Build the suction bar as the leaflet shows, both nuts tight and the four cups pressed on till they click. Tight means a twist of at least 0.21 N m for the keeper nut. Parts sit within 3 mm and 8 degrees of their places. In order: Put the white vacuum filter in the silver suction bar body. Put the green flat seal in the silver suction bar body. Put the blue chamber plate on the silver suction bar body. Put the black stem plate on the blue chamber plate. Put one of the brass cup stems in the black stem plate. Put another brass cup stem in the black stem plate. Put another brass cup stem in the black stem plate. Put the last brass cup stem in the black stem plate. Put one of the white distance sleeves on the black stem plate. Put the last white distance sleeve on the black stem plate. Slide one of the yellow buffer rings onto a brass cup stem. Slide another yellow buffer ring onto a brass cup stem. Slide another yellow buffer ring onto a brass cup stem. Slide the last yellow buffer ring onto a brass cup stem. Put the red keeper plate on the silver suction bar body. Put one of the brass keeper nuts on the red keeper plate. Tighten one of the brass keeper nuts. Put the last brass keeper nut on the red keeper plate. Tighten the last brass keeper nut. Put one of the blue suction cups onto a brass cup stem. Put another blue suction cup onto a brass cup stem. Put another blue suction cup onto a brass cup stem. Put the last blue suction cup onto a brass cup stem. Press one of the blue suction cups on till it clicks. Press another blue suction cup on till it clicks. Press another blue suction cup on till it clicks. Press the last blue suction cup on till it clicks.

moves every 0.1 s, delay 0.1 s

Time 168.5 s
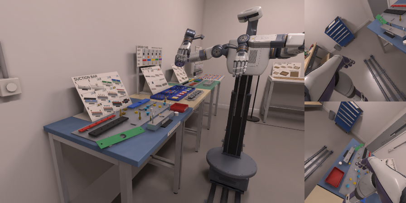C516 R562512567500600500453500412096t515488623i521606624m504606625r487607622l472604602e564514653 L630529509500600500547500588096t515512623i521394624m504394625r487393622l472396602e708482480

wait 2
Ri501500500r500489501l500498501
Ri502500500m501500500r500458494l502476507
Ri502500500m502500500r502437467l506446496
Rm502500500r503449447l507439468
Rr502477457l505461455
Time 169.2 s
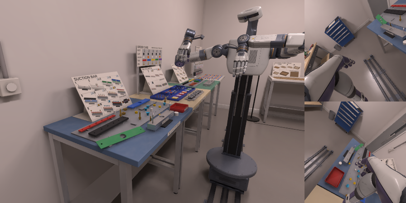C516 R562512567500600500452500412096t515488623i523605624m505606625r488562613l474577609e564514653 L630529509500600500547500588096t515512623i521394624m504394625r487393622l472396602e708482480

Rl501489465
Rr500500496l500500486
Rt500501500i501499500m500499500r500501495l500501493
Rt500512501i500485501m500488500l501501496 L507496498500499500500
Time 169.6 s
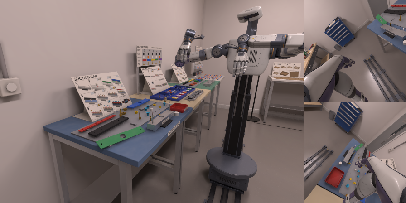C516 R562512567500600500452500412096t515488623i523606624m506606625r490539571l478538563e564514653 L630529509500600500547500588096t515512623i521394624m504394625r487393622l472396602e708482480

Ri500485501 L518489495500497500500
Rt500514501i500487500m500488500 L531481491500496500500e528480495
Rt500512500i500489500m500488500 L541476488500494500500e539471495
Rt500513500i500488500m500488500 L547472486500493500500e548464498
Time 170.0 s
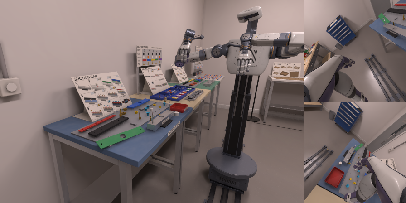C516 R561512567500600500452500412077t515500624i523590625m506594625r490540566l479539559e564514653 L636526507500600500545500589096t515512623i521394624m504394625r487393622l472396602e714479479

Rt500513500i500488500m500488500 L549471486500493500500e552468501
Rt500510500i500495500m500489500 L549470486500493499500e553475503
Rt500503500i500496500m500495500 L548470486500493499500e555476507
Rt500502500m500496500 L548471486500493499500e556479510
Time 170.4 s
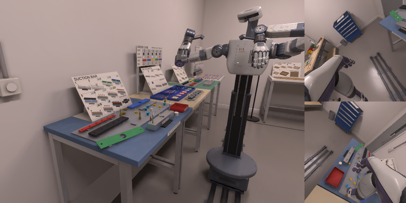C516 R562512567500600500452500412047t515516624i523577625m506579625r490540566l479539559e564515653 L656514502499600500536501593096t515512623i521394624m504394625r487393622l472396602e734467479

Rt500503500i500497500 L548470486500493500500e556486512
Rt501512498i500493499m500493498r500500497l500500498 L549471486500493499500e555493514
Rt500504499i500498499m500497499r500500499l500499500 L549470486500493499500e556491520
Rt500498500i500502500m500501500r500500501l500500501 L548471486501493499500e554495522
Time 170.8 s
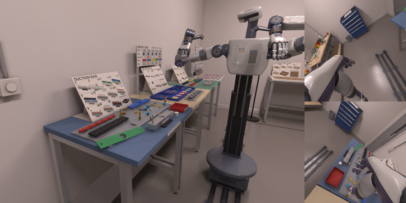C516 R562512567500600500452500412038t515521624i523573625m506574625r490540566l479539559e564515653 L675502497499600500526501596096t515512623i521394624m504394625r487393622l472396602e757461484

L548470486501493500500
Rr500500501 L548471486500493500500
L548471486499493499500e542505523
L547471485500493499500e538505524
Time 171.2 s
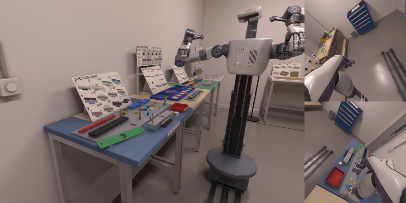C516 R562512567500600500452500412040t515519624i523575625m506575625r490540566l479539560e563515653 L695490492499600500517500599096t515512623i521394624m504394625r487393622l472396602e778462493

L547471486500493499500
L548472487500493499500
L547472486500493499500e525510519
L542474487500494500500e524502524
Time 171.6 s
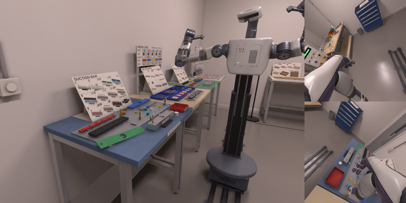C516 R562512567500600500452500412041t515519624i523575625m506575625r490540566l479539560e564515653 L715479487500600500507500600096t515512623i521394624m504394625r487393622l472396602e791466502

L535478490500495500500e520497524
L523486494e513497517
L510494497499498499500
hold
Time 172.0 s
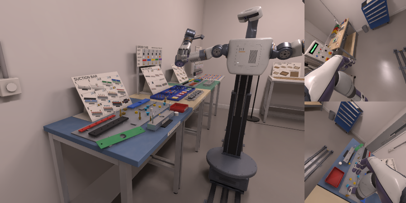C516 R562511567500600500452500412041t515519624i523575625m506575625r490540566l479539560e564514653 L729470483499600501500499600096t515512623i521394624m504394625r487393622l472396602e799467511

hold
L499500499500500500500
L500500500
B503500497
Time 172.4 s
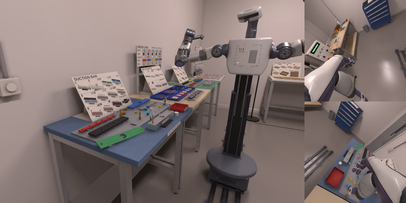C516 R562512567500600500452500412041t515519624i523575625m506575625r490540566l479539560e564514653 L730470482500600500500500600096t515512623i521394624m504394625r487393622l472396602e800466511

B507500492
B513500486
B519500481
B524501475
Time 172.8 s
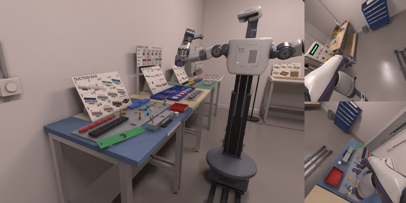C516 R560511568500600500451500413041t515519624i523575625m506575625r490540566l479539560e563514653 L726469480500600500502500600096t515512623i521394624m504394625r487393622l472396602e796466507

B529501470
B533502465
B538503460
B541504455
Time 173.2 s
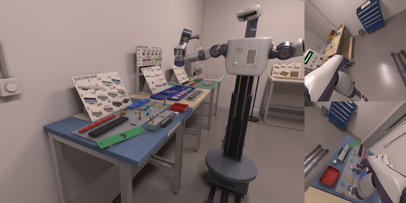C516 R552511569500600500443500417041t515519624i523575625m506575625r490540566l479539560e563514653 L711469467500600500510500599096t515512623i521394624m504394625r487393622l472396602e783466488

B546507450
B550509445
B553511442
B554514438
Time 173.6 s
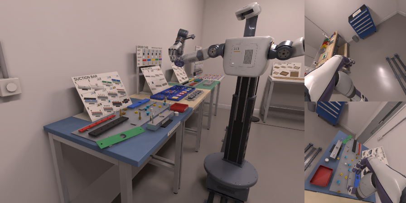C516 R542511571500600500432500426041t515519624i523575625m506575625r490540566l479539560e564515654 L684469449500600500524500597096t515512623i521394624m504394625r487393622l472396602e758466459

B556517434
B557520431
B556523429
B556526425
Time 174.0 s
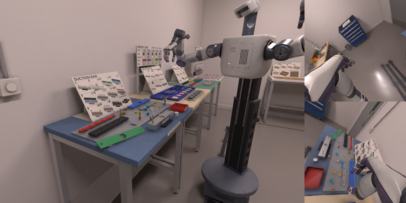C516 R532512575500600500420500440041t515519624i523575625m506575625r490540566l479539560e570515652 L649470428500600500542500591096t515512623i521394624m504394625r487393622l472396602e725466425

B554529424
B552532422
B549533421
B546535418
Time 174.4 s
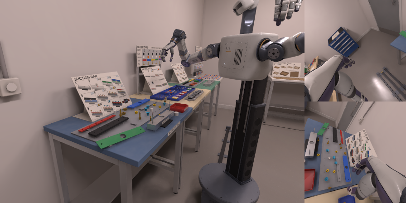C516 R528512581500600500409500459041t515519624i523575625m506575625r490540566l479539560e582515648 L610470412500600500561500580096t515512623i521394624m504394625r487393622l472396602e683466393

B541537418
B536536418
B532535417
B527534418
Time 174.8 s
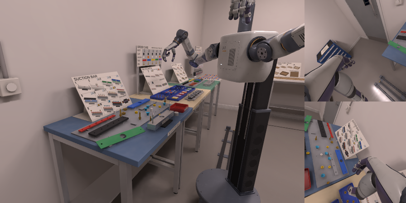C516 R533512589500600500402500482041t515519624i523575625m506575625r490540566l479539560e602515642 L573470405500600500578500563096t515512623i521394624m504394625r487393622l472396602e639466369

B523533419
B519530420
B515527421
B511524423
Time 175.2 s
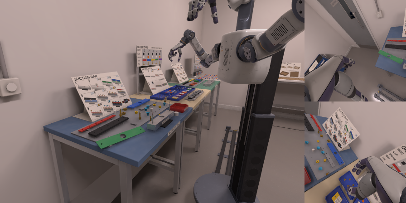C516 R547512598500600500400500506041t515519624i523575625m506575625r490540566l479539560e626515633 L543470410500600500590500543096t515512623i521394624m504394625r487393622l472396602e599466360

B508521425
B505517428
B504513431
B503509435
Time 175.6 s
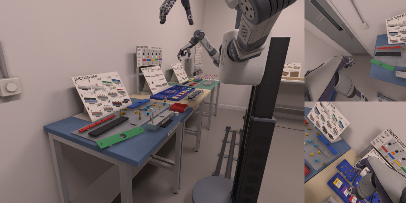C516 R568512606500600500404500527041t515519624i523575625m506575625r490540566l479539560e652515623 L522470424500600500598500522096t515512623i521394624m504394625r487393622l472396602e566466362

B501507438
B500504442
B500502446
B500499450
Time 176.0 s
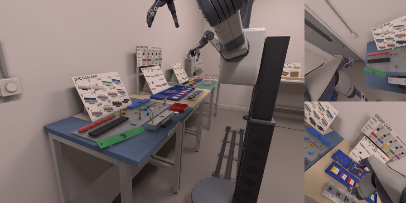C516 R589512613500600500410500544041t515519624i523575625m506575625r490540566l479539560e675515615 L511470442500600500600500504096t515512623i521394624m504394625r487393622l472396602e543466374

B500498455
B500497461
B500497465
B500497470
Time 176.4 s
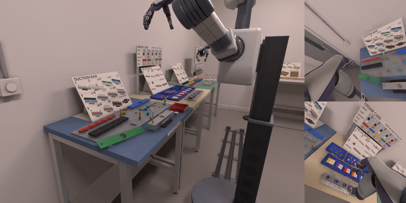C516 R608512618500600500417500556041t515519624i523575625m506575625r490540566l479539560e693515608 L508470459500600500600500491096t515512623i521394624m504394625r487393622l472396602e530466387

B501497475
B501497481
B500498486
B500499491
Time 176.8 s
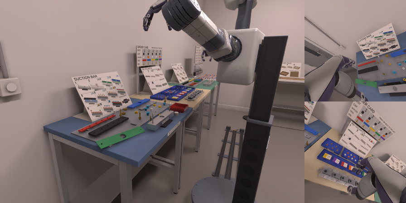C516 R619512620500600500421500562041t515519624i523575625m506575625r490540566l479539560e703515604 L507470469500600500599500483096t515512623i521394624m504394625r487393622l472396602e523466396

hold
hold
hold
hold
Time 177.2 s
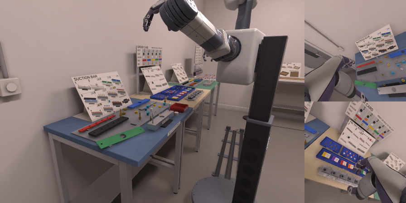C516 R621512621500600500422500563041t515519624i523575625m506575625r490540566l479539560e705514603 L507470472500600500598500482096t515512623i521394624m504394625r487393622l472396602e522466398

hold
hold
hold
hold
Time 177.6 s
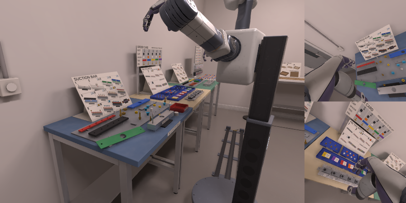C516 R621512621500600500422500563041t515519624i523575625m506575625r490540566l479539560e705514603 L507470472500600500598500482096t515512623i521394624m504394625r487393622l472396602e522466398

hold
R499501500
R499503500499501501500
R498506500497502501500
R496509500496502502500e495510500
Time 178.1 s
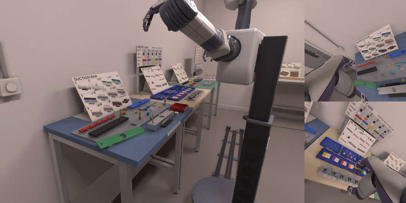C516 R620512621499600499423500564041t515519624i523575625m506575625r490540566l479539560e705515603 L507470472500600500598500482096t515512623i521394624m504394625r487393622l472396602e522466398

R494512501495503502500e492514501
R491515500493503503500e492517500
R489517499492504503500e492517500
R486520497491504504500e490520499
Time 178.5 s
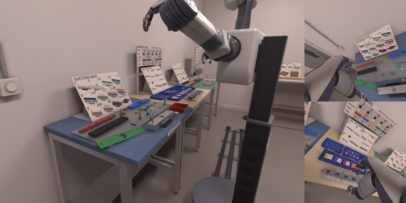C516 R617518620496599491425503567041t515519624i523575625m506575625r490540566l479539560e702519603 L507470472500600500598500482096t515512623i521394624m504394625r487393622l472396602e522466398

R483522495490504504500e486523500
R478523493489503504500e481524501
R474523491489503504500e478525501
R469524488488502504500e475525501
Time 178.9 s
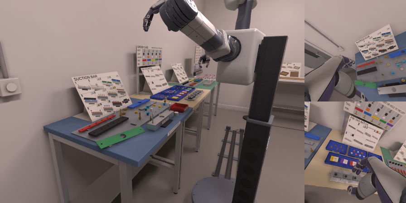C516 R610526618490597477429509569041t515519624i523575625m506575625r490540566l479539560e697528603 L507469472500600500598500482096t515512623i521394624m504394625r487393622l472396602e522466398

R465524484488502504500e471525502
R460523479488501503500e466525503
R455521474489499503500e462524503
R452518469489498502500e458521503
